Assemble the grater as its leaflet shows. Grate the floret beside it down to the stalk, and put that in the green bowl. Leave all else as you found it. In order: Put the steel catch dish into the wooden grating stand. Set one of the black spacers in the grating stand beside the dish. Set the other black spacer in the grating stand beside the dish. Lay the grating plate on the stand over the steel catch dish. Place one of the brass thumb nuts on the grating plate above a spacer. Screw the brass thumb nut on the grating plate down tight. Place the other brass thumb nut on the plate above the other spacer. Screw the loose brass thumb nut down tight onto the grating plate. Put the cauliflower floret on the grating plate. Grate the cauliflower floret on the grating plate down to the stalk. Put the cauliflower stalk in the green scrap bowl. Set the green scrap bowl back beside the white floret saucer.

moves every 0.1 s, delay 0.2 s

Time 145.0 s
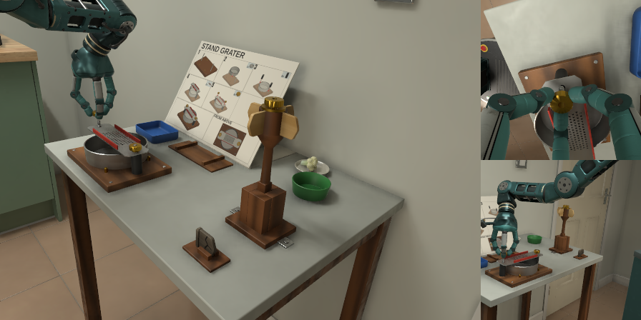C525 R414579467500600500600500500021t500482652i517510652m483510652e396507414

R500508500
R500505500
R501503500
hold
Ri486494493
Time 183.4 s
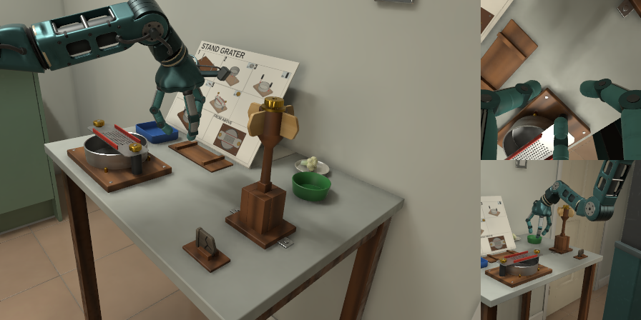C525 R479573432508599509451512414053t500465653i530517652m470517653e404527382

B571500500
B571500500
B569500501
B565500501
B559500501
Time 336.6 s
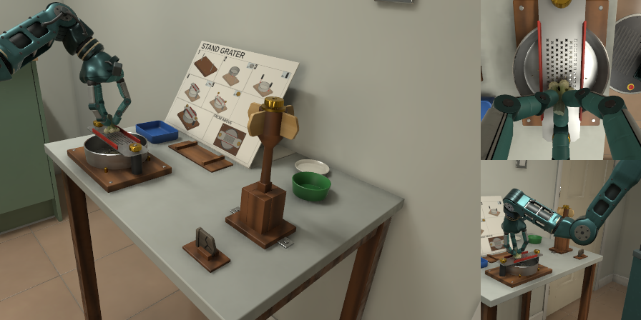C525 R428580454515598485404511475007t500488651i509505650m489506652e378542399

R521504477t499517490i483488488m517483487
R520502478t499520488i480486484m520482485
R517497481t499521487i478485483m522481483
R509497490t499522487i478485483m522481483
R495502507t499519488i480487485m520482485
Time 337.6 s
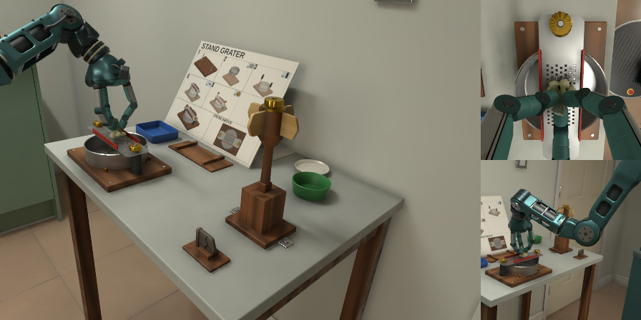C525 R429580452515598485404510475007t500488651i509505650m489507652e378542398

R499503501t499514493i487491492m513485490
R511507487t499514493i487491492m513485490
R518505481t499513493i488491492m513485490
R520504478t499514492i487490491m513485490
R521504477t499516491i485489490m514485490
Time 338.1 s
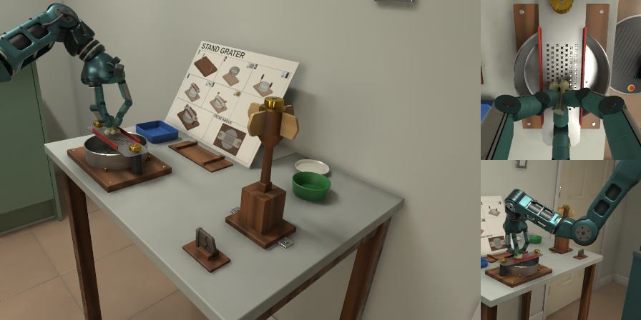C525 R429580452514598486404510475008t500487651i509505650m489506651e378542398

R520502478t499518489i482488487m517483488
R518497479t499520488i480486485m519482486
R509498489t499520487i480486484m520482485
R494501507t499514492i486490490m513485490
R482504519t499512493i488491491m512486491
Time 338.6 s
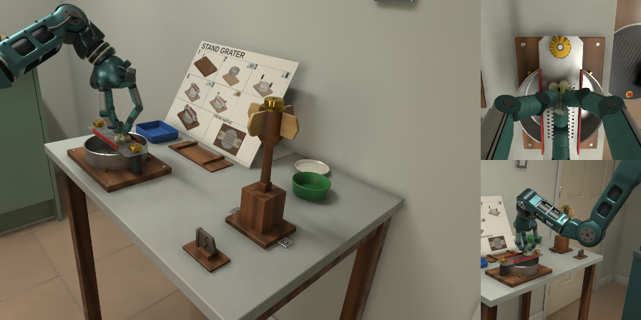C525 R438579443514598485404510475007t500488651i509505650m489506651e380544393

R477503525t499513493i487491492m512486491
R477499525t499514492i487490491m513486491
R477496524t499515491i485489490m515484488
R482495518t499517490i483488488m518483486
R491496510t499514492i487490491m514485489
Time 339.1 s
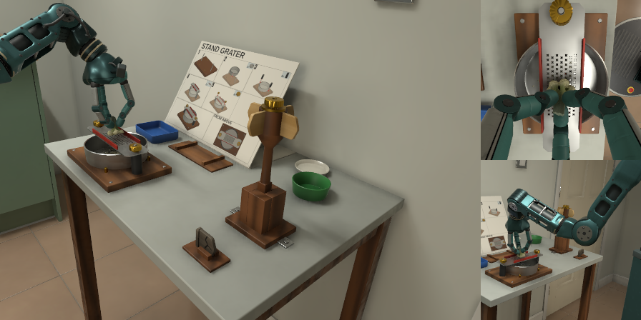C525 R427580454515598485404510475008t500488651i509505650m489507652e378542399

Rt499514492i487490491m513485490
Rt499514492i487490491m513485490
Rt499514493i487490491m514485490
Rt499514492i487490491m514485489
R500499500t499514492i487490491m514485489
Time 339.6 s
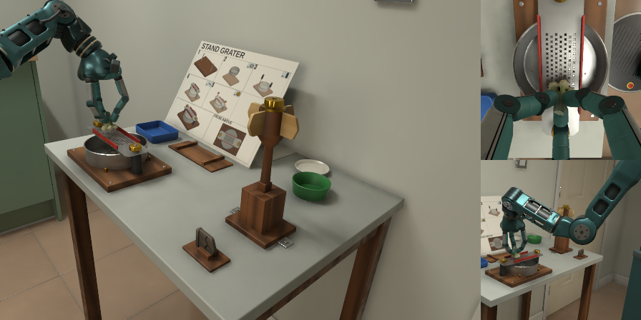C525 R425579456514598485404510475008t500488651i509505650m489506652e377541401

R500496500t499514492i487490491m513485490
R500493500501501500500t499514492i487491491m513485490
R500490501504505501500t499514493i487491492m513485490
R499488501507509502500t499514493i487491492m513485490
R498487501511515504500t499514493i487491492m513485490
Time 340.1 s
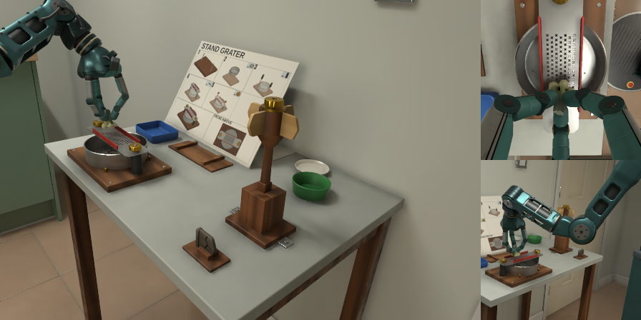C525 R425576457513598487403510478008t500488651i509505650m489506652e378541401

R498488502515520505500t499513492i487491491m513486490
R498491504519526507500t499513493i488491492m512486491
R499493504521530508500t499513493i488491492m512486491
R500494505521531509500t499513493i488491492m512486491
R502492507521532509500t499513493i488491492m512486491
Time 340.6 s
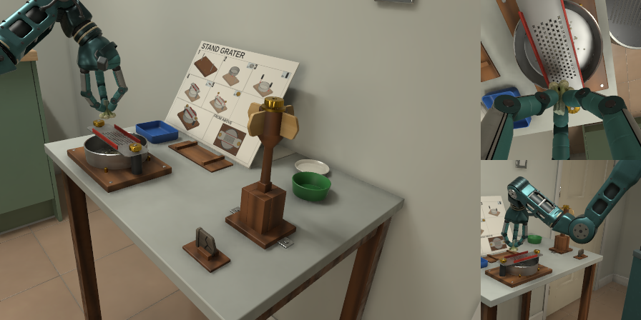C525 R423571459504600508401503512008t500488651i509505650m489506652e379541401

R505491509520532508500t499512493i488491492m512486491
R508490510520532508500t499512493i488491492m512486491
R511489510521531507500t499512493i488492492m512486491
R513487510521531507500t499513493i488491492m512486491
R515487509520530507500t499513493i488491492m513486491
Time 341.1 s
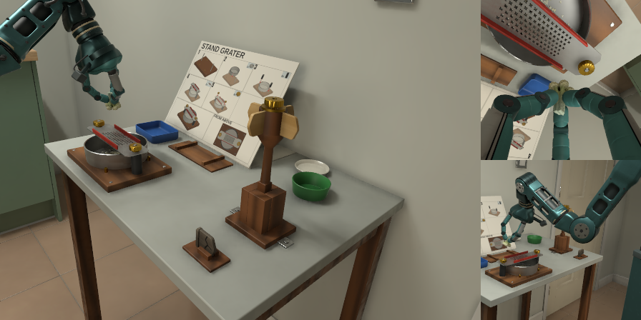C525 R426567464504591542423476559008t500488651i509505650m489506652e382541399

R516486508519530506500t499513493i487491492m513486491
R518486507519530506500t499513493i487491492m513486491
R519487507519529507500t499513493i487491492m513486490
R519487505519529507500t499513493i488491492m513486490
R519488503517529507500t499513493i488491492m512486491
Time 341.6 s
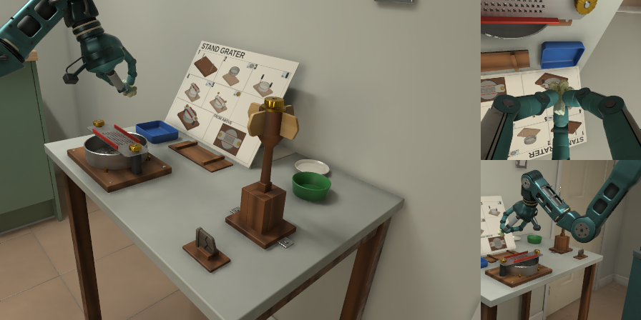C525 R435559469526571565470442575008t500488651i509505650m489506652e385541397

R518490501516528508500t499513493i488491492m512486491
R517492500516528509500t499513493i488491492m512486491
R515495498515528510500t499512493i488491492m512486491
R514497496514527511500t499512493i488491492m512486491
R512499495513527512500t499512493i488491492m512486491
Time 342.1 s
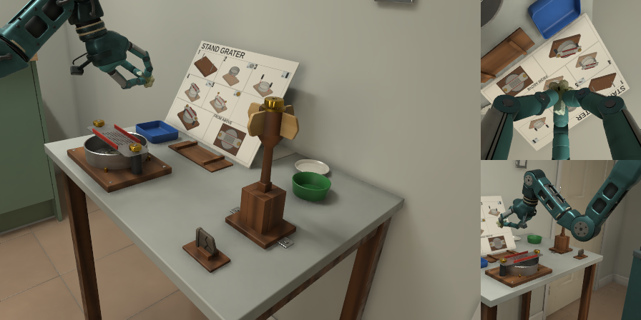C525 R444554470548559566511422562008t500488651i509505650m489506652e386541397

R510500494512527512500t499513494i488491492m512486491
R507503493511527513500t499513493i488491491m513486490
R505506492510527514500t499515492i485489489m515485488
R502509492509528515500t499516491i483488488m517484487
R499510492508528516500t499518489i481487486m519483485
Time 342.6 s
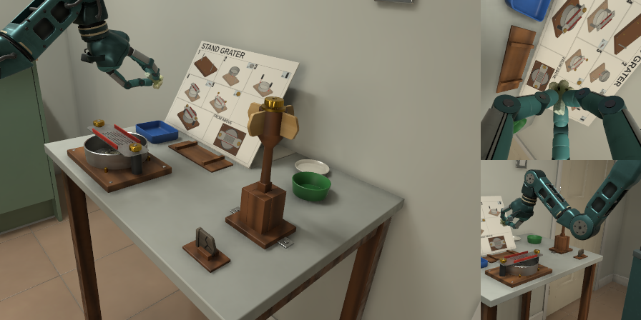C525 R450554467563558551551419529008t500487651i509505650m489506652e388540397

R495512491506528518500t499518489i482488486m519483485
R492513491505528519500t499517490i482488487m518483486
R488515491504529520500t499517490i482488486m519483485
R485516492502529520500t499518489i481487486m520482484
R480515493501529521500t499518489i481487486m520482484
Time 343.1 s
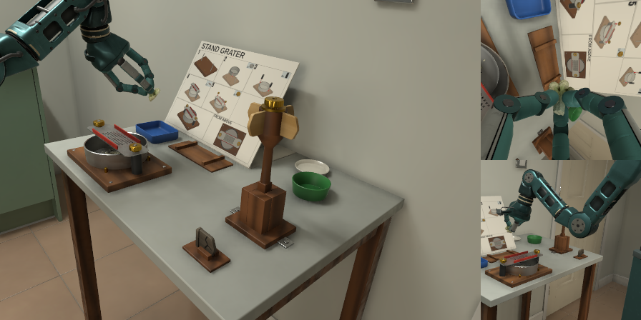C525 R447561461561576523579441483007t500488651i509505650m489506652e390539399

R475514494499528522500t499518489i481487486m520482484
R472514495497528522500t499518489i481487485m520482484
R470513496496527522500t499518489i480487485m520482483
R472511498496523519500t499518489i480487485m520482483
R476508498496519515500t499519489i480487485m520482483
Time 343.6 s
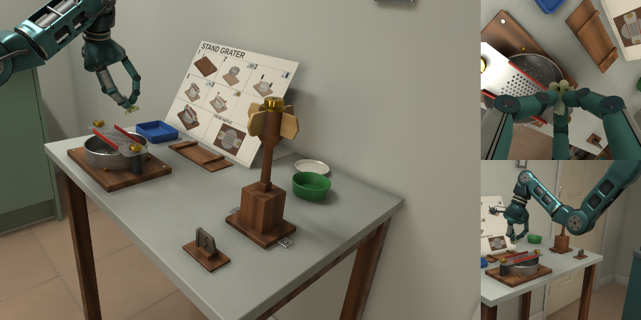C525 R433569457533594496577470444007t500488651i509505650m489506652e392537402

R483506499496513511500t499516490i483488487m518483486
R489504499497509507500t499513493i487491491m513486490
Rt499513493i487491491m513486490
Rt499513493i487490491m514485490
R500500500t499514493i486490491m514485490
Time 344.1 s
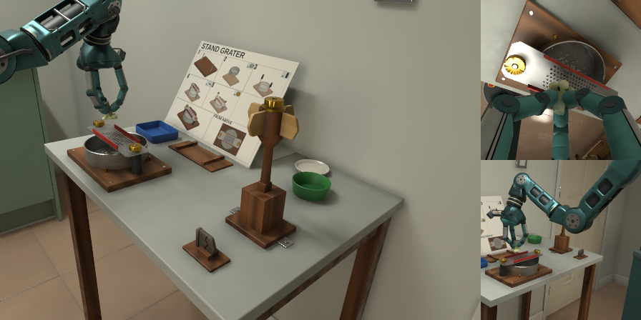C525 R425572457515598485568479430007t500488651i509505650m489506652e392536403

Rt499514493i486490491m514485490
Rt499513493i487490491m514485489
R500502500t499513493i487491492m513486490
R500504500t499512493i488491492m513486490
R500507499t499512493i488492492m512486490
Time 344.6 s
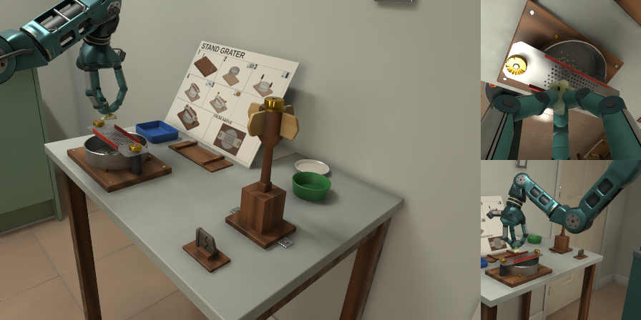C525 R425573457515598485568479430008t500488651i509505650m489506652e392536403

R500509499t499512494i489492493m512487491
R500510500t499512494i489492493m512487491
R500510500t499512493i488491492m512486491
R500508500t499512493i488491492m512487491
R500506500t499512493i489492492m512487491
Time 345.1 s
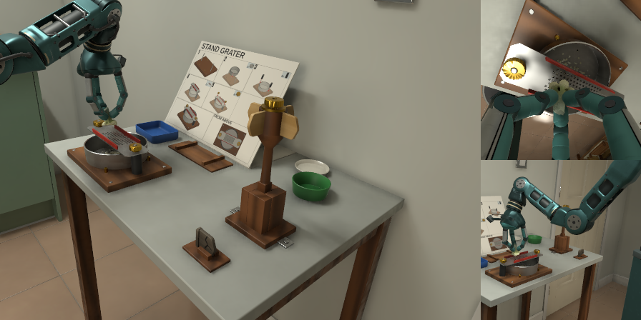C525 R425576457515598485568479430008t500487651i509505650m489506652e391537402

Rt499512494i488491492m512486491
Rt499513493i488491491m513486490
Rt499513493i487491491m513486490
Rt499513493i487491491m513486490
R501500499t499513493i487491492m513486490
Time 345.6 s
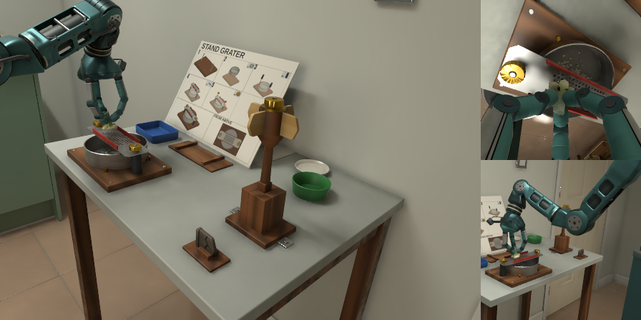C525 R425579456515598485568479430008t500487651i509505650m489506652e391537402

R505504494t499513493i487491492m513486490
R511507488t499513493i487491492m513486490
R515506483t499513493i487491491m513486490
R518503481t499513493i487491491m513486490
R519502479t499513493i486490490m514485489
R520501479t499512493i487490491m513486490
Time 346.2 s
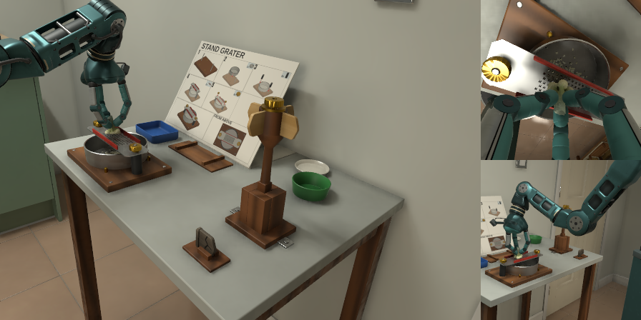C525 R429580452514598485568479430008t500488651i510506650m489506652e393538399

R518496482t499513493i487491491m513486490
R513493486t499513493i487491491m513486490
R500496500t499514493i485489490m515485489
R486503514t499514493i485489490m515485489
R478504523t499513493i487490491m514486490
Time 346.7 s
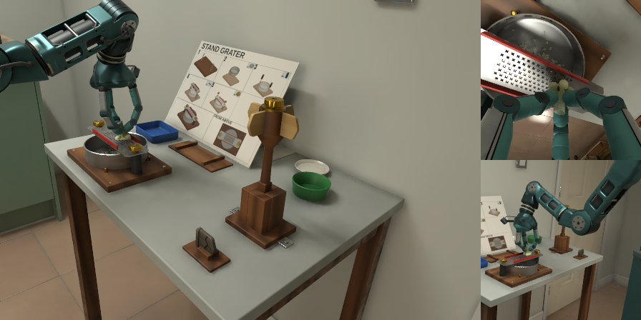C525 R437579443515598485568479430008t500488651i509505650m489506652e396538396

R477501525t499513493i487490491m513486490
R478497524t499512493i487491491m513486490
R481495521t499512493i488491491m513486490
R492500507t499512494i488491492m512486491
R506505494t499512494i488491492m513486491
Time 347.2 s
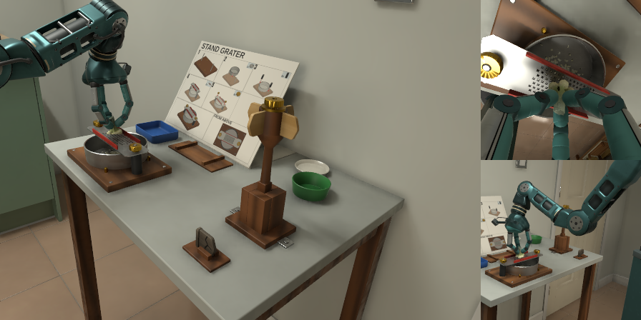C525 R428580453515598485568479430008t500488651i509505650m489506652e392538400

R515506483t499513493i487490491m513486490
R519502480t499513493i487490491m513486490
R520502478t499513493i485490490m514485489
R520501479t499513493i485489489m515485488
R517497481t499512494i487490491m514486490
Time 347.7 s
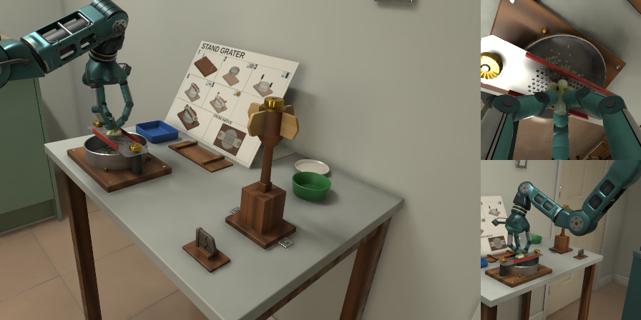C525 R430580451514598485568479430008t500488651i510506650m489506652e393538399

R513493486t499512494i487490491m514486490
R500497500t499513493i485490490m515485489
R487503514t499515492i483488488m517484487
R478504523t499512494i487490491m513486490
R477501525t499512494i487491491m513486490
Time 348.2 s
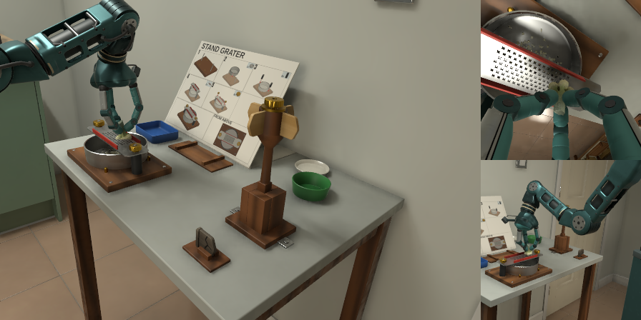C525 R437579444515598485568479430008t500488651i509505650m489506652e395538396

R477497525t499512494i487491491m513486490
R480496521t499512493i488491491m513486490
R492500508t499512494i488491492m513486491
R506505494t499512494i488491492m513486491
R515506483t499512493i487491491m513486490
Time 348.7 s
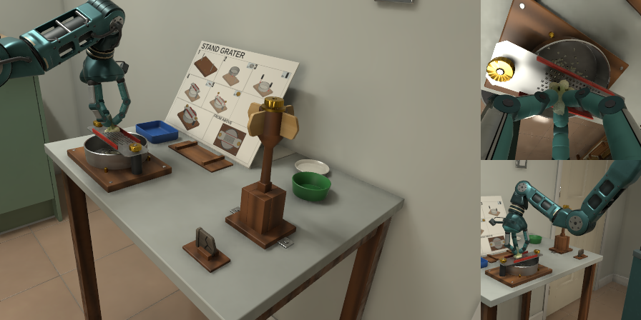C525 R425579456515598485568479430008t500487651i509505650m489506652e391537401

R519502480t499512494i488491492m513486490
R520502477t499513493i485489489m515485488
R520501478t499517491i481487486m520483485
R518497481t499515492i483488488m517484487
R514494486t499514493i484489489m516484488
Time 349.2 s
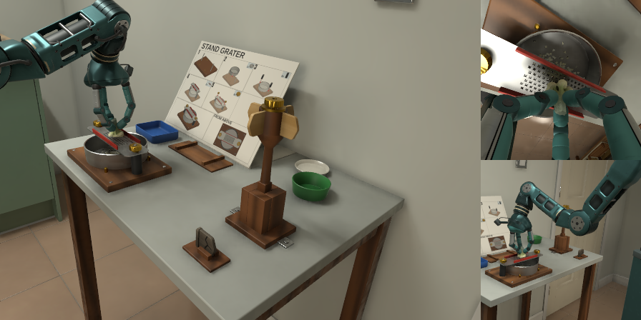C525 R432580449514598485568480430008t500488651i509505650m489506652e393538398

R501497500t499514493i485489489m516484488
R487503514t499516491i482488487m518483485
R478504523t499512493i486490490m514485489
R477502525t499512494i487491491m514486490
R477497524t499512494i487491491m514486490
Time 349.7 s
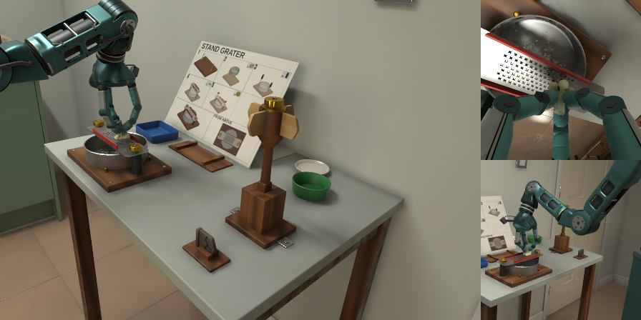C525 R434580447514598485568479430007t500488651i509505650m489506652e394538398

R479496521t499514492i485489489m516484487
R492499508t499512494i487491492m513486490
R506505494t499512494i488491492m513486490
R516506484t499512494i488491492m513486490
R519503480t499512494i488491492m513486490
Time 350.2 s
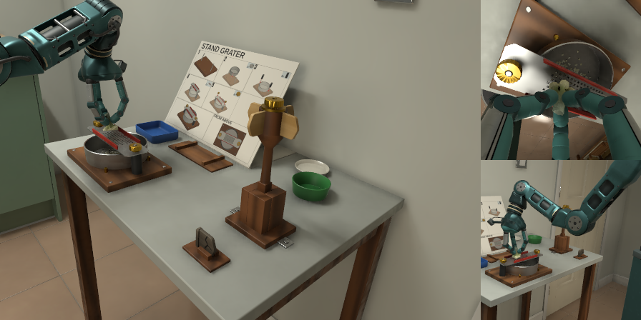C525 R426580455515598485568479430008t500487651i509505650m489506652e391538400

R520503478t499513493i485489489m515485488
R520502478t499515492i482488487m517484486
R519498480t499517490i481487485m520483484
R514492486500501500500t499512494i487491491m513486490
R500496500t499512494i487490491m514486490
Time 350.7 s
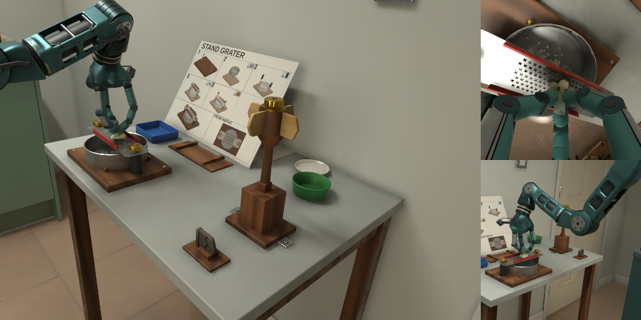C525 R434581447514598485568479430007t500488651i509505650m489506652e394538397

R487503514t499514492i484489488m517484487
R478505523t499512494i487491492m514486490
R477501525t499512494i488491492m513486490
R477496524t499512494i488491492m513486490
R480494521t499512494i488491492m513486490
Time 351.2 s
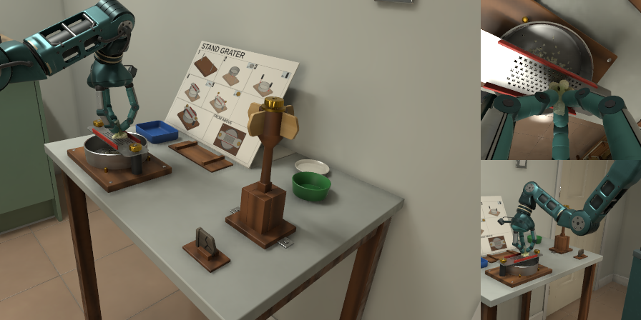C525 R431580449514598485567479429008t500487651i509505650m489506652e393538399

R487496513t499512494i488491492m513486490
Rt499511494i488491492m513486490
Rt499511494i488491492m513486490
Rt499511494i488491492m513487490
Rt499511494i488491492m513487490
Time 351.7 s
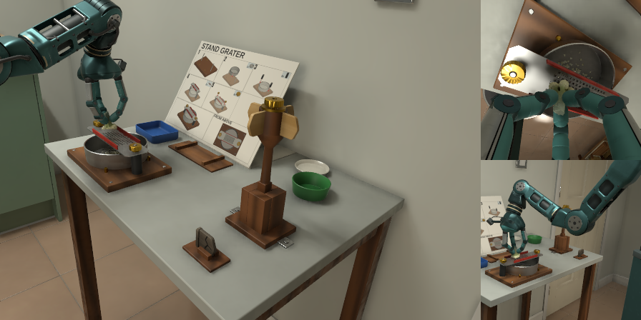C525 R425579457514598485567479429008t500487651i509505650m489506652e391537402

Rt499511494i488491492m513487490
R503502497t499511494i488491492m513486490
R508507492t499511494i488491492m513486490
R513508486t499511494i488491492m513486490
R517505482t499511494i488491492m513486490
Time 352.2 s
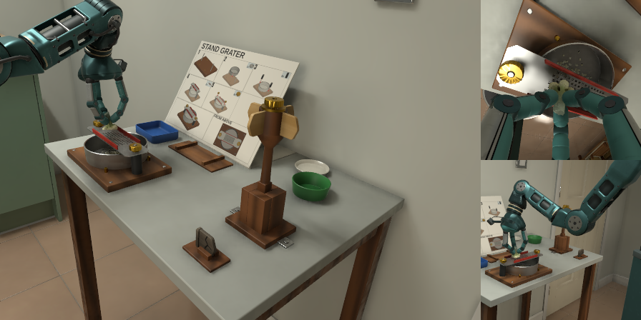C525 R426579456514598485567479429008t500487651i509505650m489506652e391537401

R519502479t499512494i486490491m514486490
R521502477t499515492i482488487m518484486
R520500478t499514493i483489488m517484487
R517496482t499515492i482488487m518483486
R508496491t499517491i480487484m521482483
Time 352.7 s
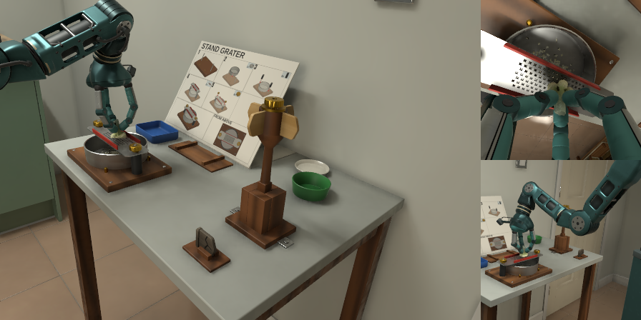C525 R435580446514598486568480429008t500488651i509505650m489506652e395538396

R493500507t499512494i486490490m514485489
R481504519t499512494i486490490m514485489
R477503525t499512494i487491491m514485489
R477499525t499512494i487491491m514486489
R478495523t499512494i487491491m514486489
